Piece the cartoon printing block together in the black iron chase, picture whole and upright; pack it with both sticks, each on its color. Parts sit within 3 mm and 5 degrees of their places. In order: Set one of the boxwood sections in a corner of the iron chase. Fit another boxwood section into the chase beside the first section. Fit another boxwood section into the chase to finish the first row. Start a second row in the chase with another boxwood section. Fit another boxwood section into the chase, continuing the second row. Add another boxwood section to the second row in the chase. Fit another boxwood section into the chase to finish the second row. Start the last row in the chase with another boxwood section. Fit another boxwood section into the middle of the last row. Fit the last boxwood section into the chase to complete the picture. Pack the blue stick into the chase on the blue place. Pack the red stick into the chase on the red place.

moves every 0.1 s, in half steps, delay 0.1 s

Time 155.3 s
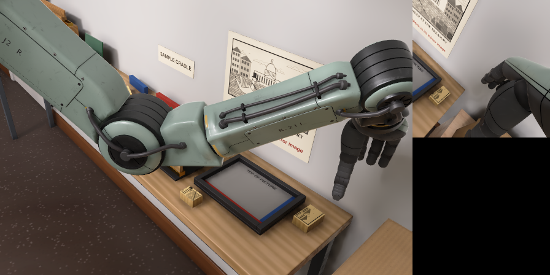C533 R568599381500600500561500579115t519487648i527625649m505626650r484626645e475574367

hold
Rm500498500
Ri497500500m500477498r500488501
Ri495500500m501448482r500451492
Ri493500499m502435455r502429465
Rm502452449r503438437
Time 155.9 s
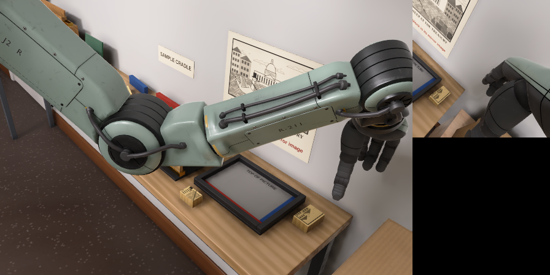C533 R568599381500600500561500579093t519487648i523624649m506574632r483578637e475574367

Rm502478463r503470443
hold
Rm501498492r500500491
Ri499500500m500500494r500500498
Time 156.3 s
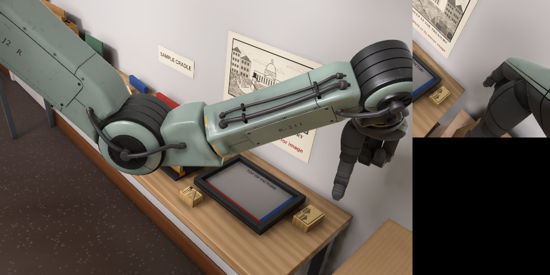C533 R568599381500600500561500579080t520487647i520621650m508552594r486548581e475574367

R490502514t500503501i500497500
R473508535t500507501i500494500
R452514561t500510501i500491500
R436518581500502500500t500511501i500491500
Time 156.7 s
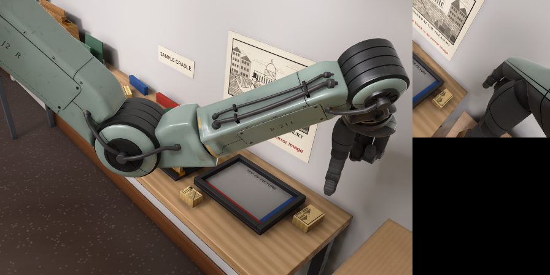C533 R563601388500600500561500579070t520494649i520614650m508553590r486548580e471580371

R429520593t500511500i500490500
R426522598t500511500i500489500
R424524596t500510500i500489500
R423524597501502502500t500510500i500489500
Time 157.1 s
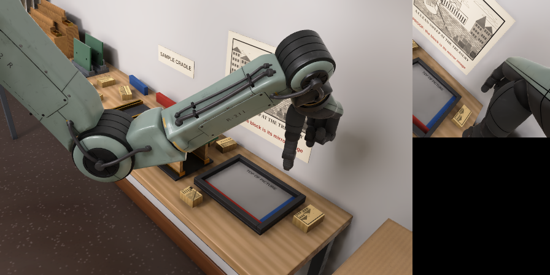C533 R546606409501600500562500578051t520507649i520601650m508553590r486548580e457591380

R424522599t500510500i500496500
R424522599t500504500
R426522598t500506499i500491499m500500498r500500498
R424522596500502500500t500499500i500498500m500499500r501500500
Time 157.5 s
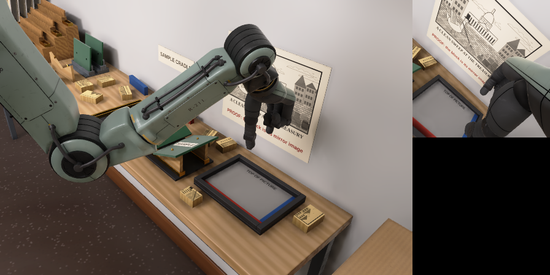C533 R530611431500600500563500578040t520515649i520595650m508553589r486548580e443597388

R424522596t500502500
R426522598t500502500m500500501r500500501
R424522599501500502500
R424522599
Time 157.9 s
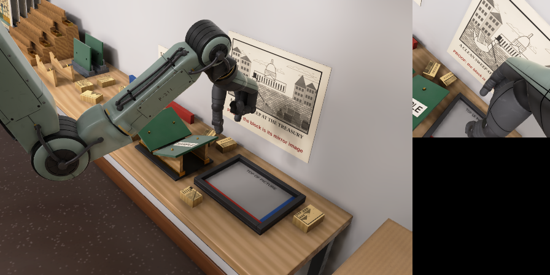C533 R513615452500600499564501577036t520518649i520594650m508552590r487548580e431601393

R423522597503502501500
R424522596
R424522596
R426522598500500500500
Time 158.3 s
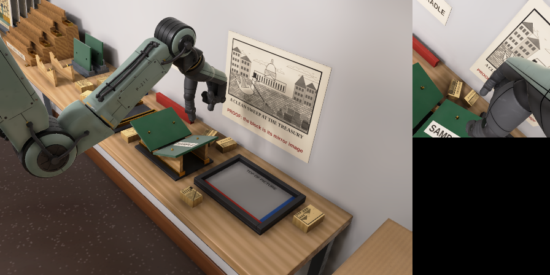C533 R496620474500600500565500576036t520518649i520594650m508553590r487548580e423602397

R424522599500502500500
R424522599
R424522596
R424522596503500501500
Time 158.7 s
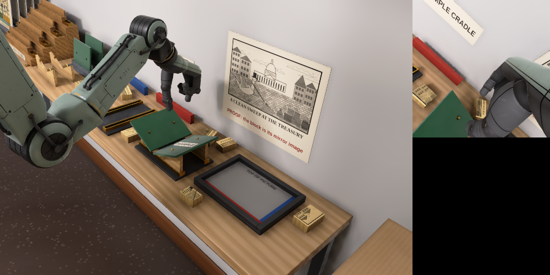C533 R479625495500600499566501575036t520518649i520594650m508553590r487548580e419602404

R426522598503502501500
R424522599
R424520596
R427520592
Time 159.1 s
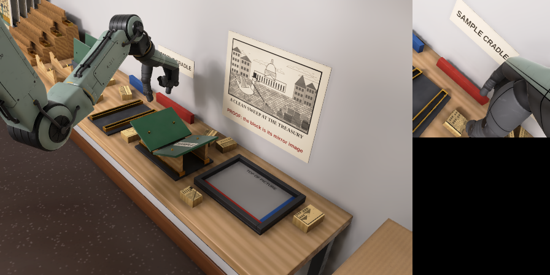C533 R462630517500600499566500575036t520518649i520594650m508553590r487548580e416599415

R438516580501502502500
R453514563
R472508538
R490502514
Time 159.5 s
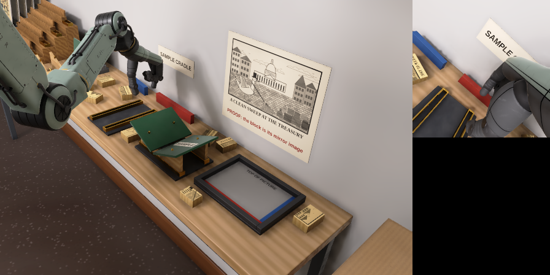C533 R451633531500600499567501574036t520518649i520594650m508553590r487548580e414595425

hold
hold
hold
hold
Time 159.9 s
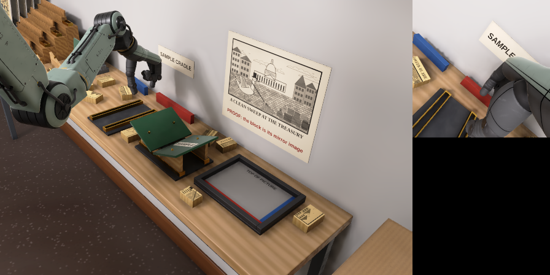C533 R451633531500600500567500574036t520518649i520594650m508553590r487548580e414595425

B500500501
B503500508
B507500521
R497502502 B511500535
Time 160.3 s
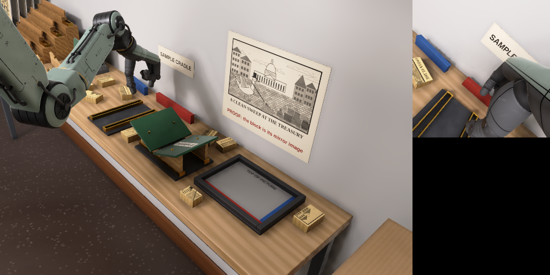C533 R447633534500600500565500576036t520518649i520594650m508553590r487548580e413595426

B514501546
B516501553
R498500501 B518501555
B518501554
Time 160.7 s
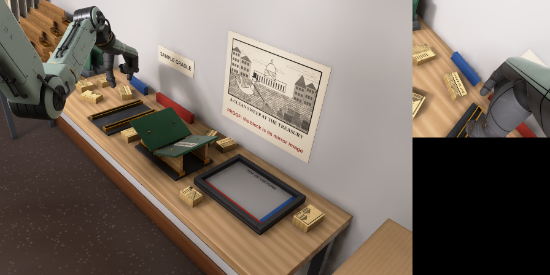C533 R424634547500600500553500585036t520518649i520594650m508553590r487548580e407595435

B516501551
B513501543
B510500532
R501498498 B506500518
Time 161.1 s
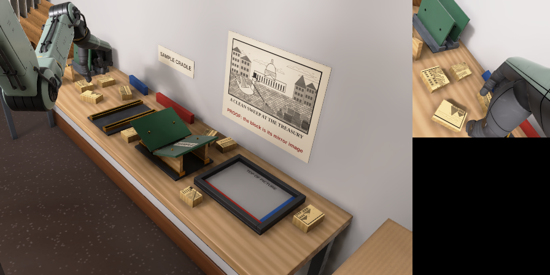C533 R402634555500600500541500591036t520518649i520594650m508553590r487548580e401595441

R504498499
R506498498
hold
hold
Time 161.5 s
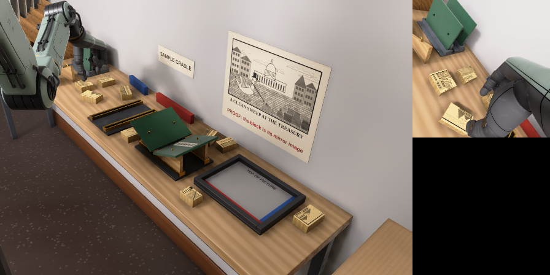C533 R401633555500600500540500592036t520518649i520594650m508553590r487548580e400595442

hold
R500504500
R500514500e500514500
R500530500e500532500
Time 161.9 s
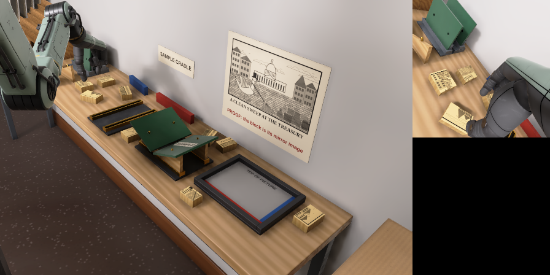C533 R401635555500600500540500592036t520518649i520594650m508553590r487548580e400596442

R500542500e500542500
R500540500e500542500
R500528500e500534500
R500512500
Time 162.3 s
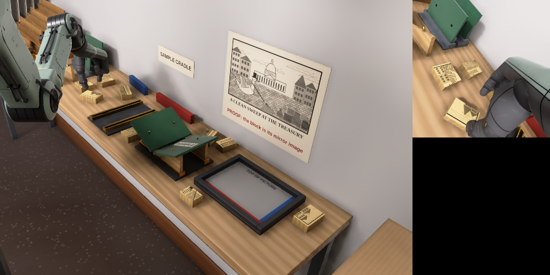C533 R401643555500600500540500592036t520518649i520594650m508553590r487548580e400605442

hold
hold
hold
hold
E498500
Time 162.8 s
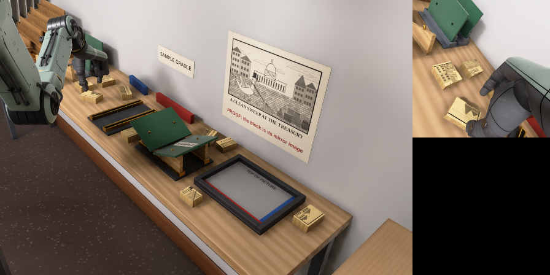C533 R401643555500600500540500592036t520518649i520594650m508553590r487548580e400605442

E482498
E452494
E419490
E394488
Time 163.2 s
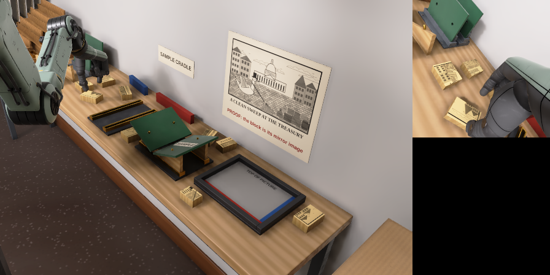C533 R401643555500600500540500592036t520518649i520594650m508553590r487548580e400605442

E386487
E396488
E423491
hold
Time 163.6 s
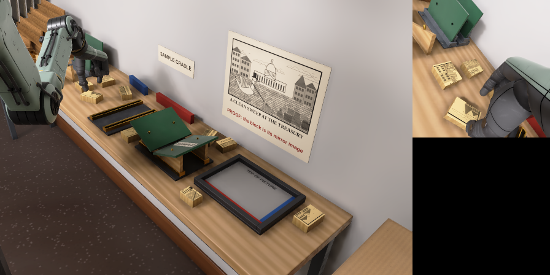C533 R401643555500600500540500592036t520518649i520594650m508553590r487548580e400605442

hold
hold
hold
hold
hold
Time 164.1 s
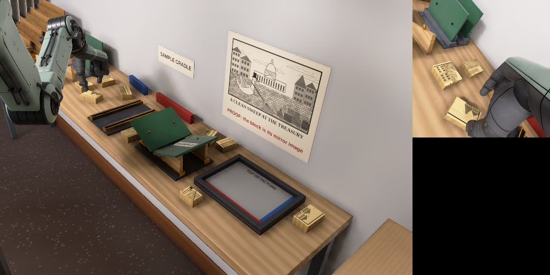C533 R401643555500600500540500592036t520518649i520594650m508553590r487548580e400605442

hold
R494516498
R491534496
R491542496
R494538498
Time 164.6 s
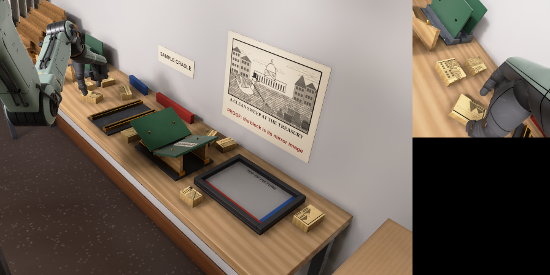C533 R400649554500600499540501592036t520518649i520594650m508553590r487548580e400605440

R498530499
R500522500t500502500i500498500
R500512500t500505500i500495500
hold
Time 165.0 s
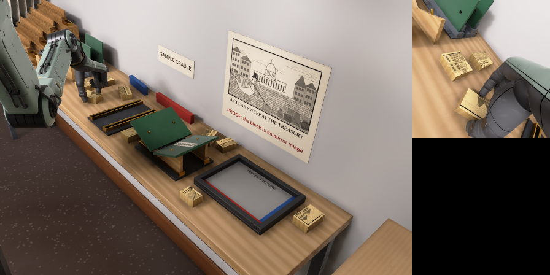C533 R399655554500600500540500592033t520520649i520592650m508553590r487548580e400606440

R500502500t500504500i500495500
Rt500504500i500495500
Ri500495500
Rt500504500i500494500
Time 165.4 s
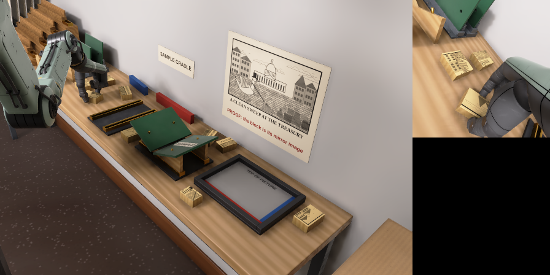C533 R399655554500600500540500592026t520525649i520586650m508553590r487548580e400606440

Rt500504500i500494500
Rt500502499i500496499
Rt500506499i501493498m500500497r500500497
Rt500510498i501490497m500499496r500500496
R500496500i501491498
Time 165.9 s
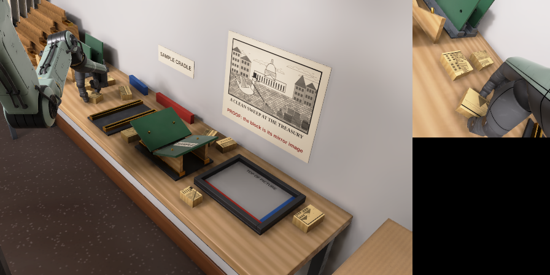C533 R399655554500600500540500592024t520525649i520583650m508552587r487548578e400606440

R501480498t501511498m500500496r500500496
R505460496502502501500m500500496
R518440486503508502500m500500496r500500497
R530424472502514504500i501491498m500500496r500501497
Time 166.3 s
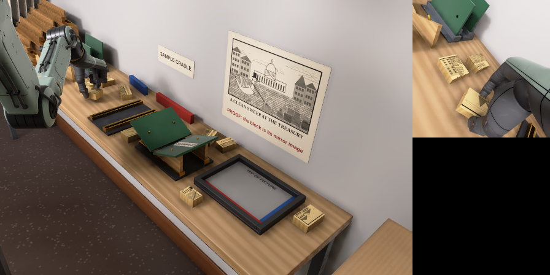C533 R401647553499600501542499591023t520526648i520584650m508552583r487548574e400606439

R548416458504520508500
R560414447505526511500m500500496r500501497
R569414439506530512500
R572418434506530512500m500501497r500501497
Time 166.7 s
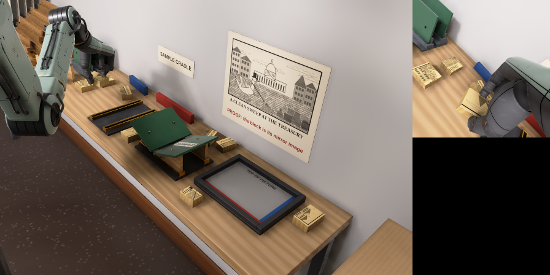C533 R413628542492599507558499581023t520526648i520584650m508552578r487550570e404609433

R577428430506532512500
R580438427507536510500
R583450422507538507500m500501499r500502499
R587464420505538506500
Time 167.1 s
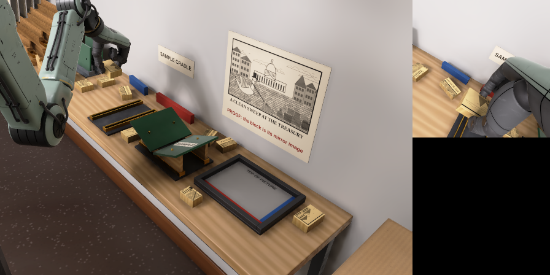C533 R430614527487598517577500563024t520526648i520584650m508553576r487551568e408611426

R591478418505540504500
R592490416503542502500
R592498413502542501500
R594500415502542501500
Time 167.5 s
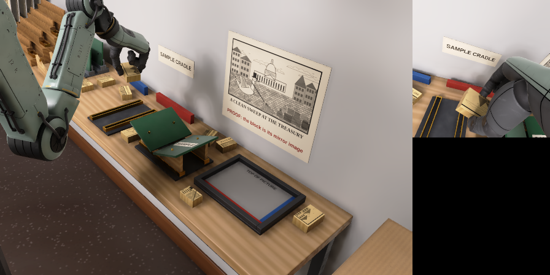C533 R450611509490597524593500537024t520526648i520584650m508554576r486552568e411613417

R594500415503542500500
R594500415503542500500
R592500413503544500500
R592502413501544498500
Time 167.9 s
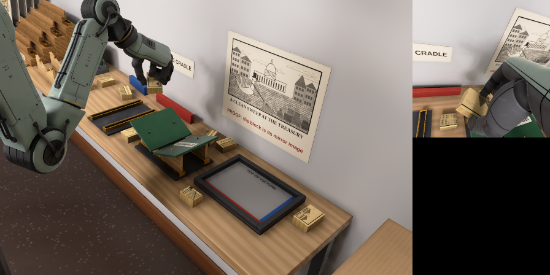C533 R470611490497596529600501507024t520526648i520584650m508554576r486552568e412614411

R592502416501542498500
R592504416501542498500
R592512416498544499500
R591520418496542499500
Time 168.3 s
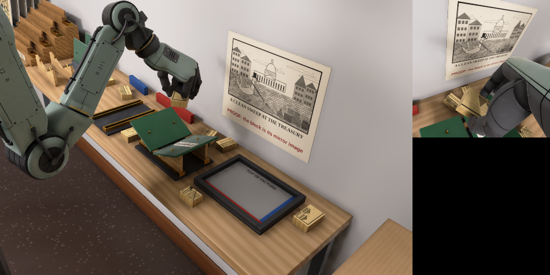C533 R491612472506595530597501475024t520526648i520584650m508554576r486552568e415615408

R589532421492540501500
R585546426488540503500
R582560431484538506500
R577570434481534509500
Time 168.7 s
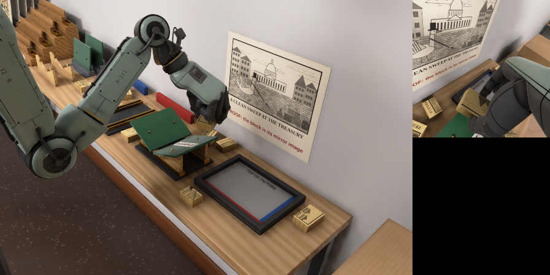C533 R509622455510597520586502449024t520526648i520584650m508554576r486552568e420614409

R574576438480532510500
R572580441479532512500
R563582450482528512500
R551578460486522509500
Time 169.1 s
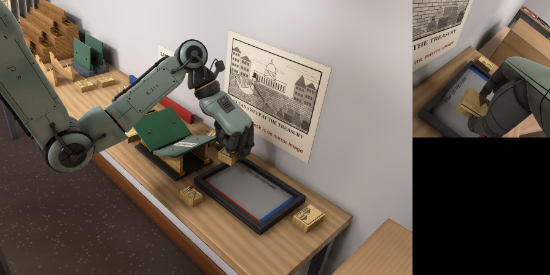C533 R524639442503600505572501431024t520526648i520584650m508554576r486552568e430611413

R531564473491514506500
R515550486495506504500
R505534494
R501524498
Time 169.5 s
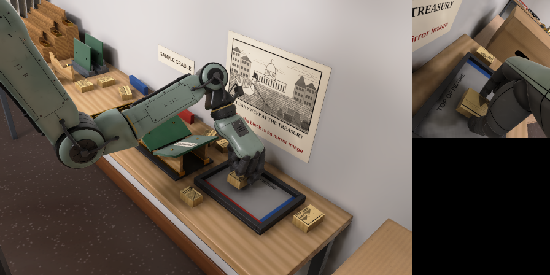C533 R529651438499600501567501426024t520526648i520584650m508554576r486552568e433610413

R500514500
R500508500t500508499i501493499
R500504500t500503500i500498500
Rt500499500i500501500
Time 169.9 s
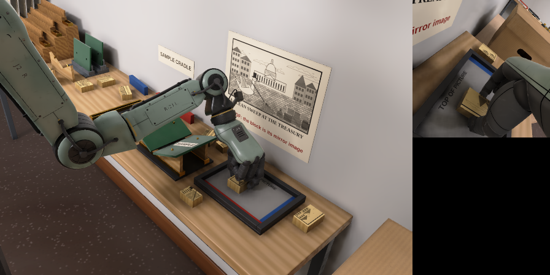C533 R529653438500600500567501426024t520526648i520584650m508554576r486552568e433610413

hold
Rt500499500
Rt500499500i500501500
Rt500497500i500503500
Rt500497500i500503500
Ri500503500m500499502r500499502
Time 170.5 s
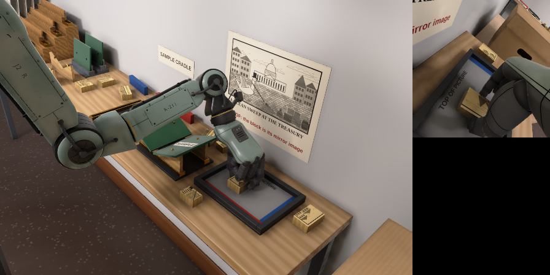C533 R529653438500600500567501426030t519522648i520588650m508554576r486552568e433610413

Rt500499500i500502500m500499507r500498506
Rm500498509
Ri500501500m500499509r500499506
Rm500500507r500499506
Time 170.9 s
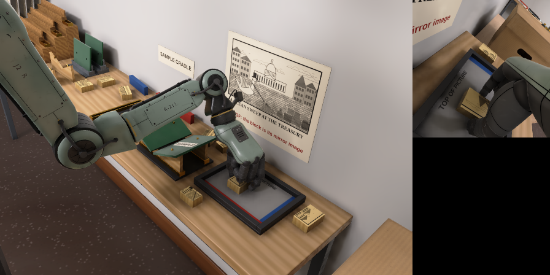C533 R529653438500600500567501426030t519521648i520590650m508552585r487550574e433610413

Rr500499505
Rr500499504
Rm500500501
Rm500500501
hold
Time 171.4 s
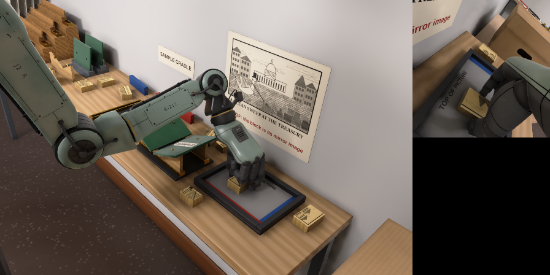C533 R529653438500600500567501426031t519521648i520590650m508552589r487549579e433610413

R500494500
R500486500t500498500i500502500
R500476500500498500500t500495500i500506500
R500468500501490498500t500491500i500509500
R500464500502474497500t500489500i500511500
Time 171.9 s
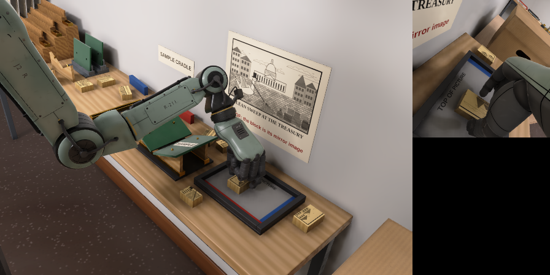C533 R529649438500600501569501427035t519519648i520594650m508552589r487549579e433610413

R498466499502456497500t500488500i500511500
R500474497505442496500t500492500
R498486496507432497500
R500490497508430496500
